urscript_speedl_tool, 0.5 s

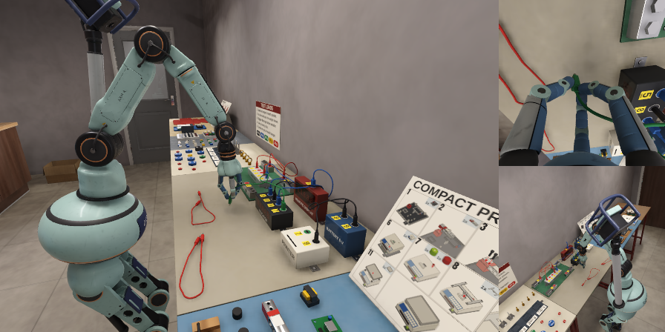R -70 434 909, 8 100 -3, 94 -9 -33, 6, tips 0 -23 151, 5 0 142, -5 3 143. Base. Camera 499, 0 33 94, 100 1 0

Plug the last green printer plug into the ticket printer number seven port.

speedl(in_tool([0.000, 0.000, 0.000, 0.00, 0.00, 0.00]), a=5)
rq_move(237)
set_thumb([0.000, -0.017, -0.001])
set_index([0.000, 0.000, 0.000])
set_middle([0.000, 0.000, 0.000])
set_base([0.000, 0.000, 0.000])
